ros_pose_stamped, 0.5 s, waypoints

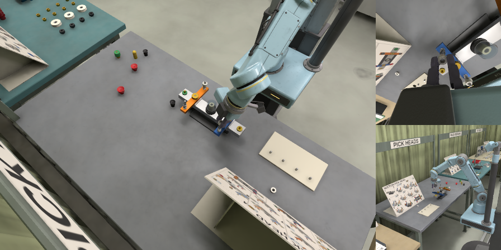R 581 78 136, 20 -13 -97, -50 -86 1, 15. Base. Camera 951 228 775, -40 -31 -86, -63 78 1
pose: {position: {x: 0.5808, y: 0.0778, z: 0.1362}, orientation: {x: 0.958, y: -0.259, z: 0.116, w: 0.038}}
gripper: {position: 0.0154}
base: {forward: 0.0000, left: 0.0000, turn_left: 0.000}

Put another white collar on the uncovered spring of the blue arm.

pose: {position: {x: 0.5798, y: 0.0776, z: 0.1164}, orientation: {x: 0.958, y: -0.259, z: 0.116, w: 0.038}}
gripper: {position: 0.0000}
base: {forward: 0.0000, left: 0.0001, turn_left: 0.000}
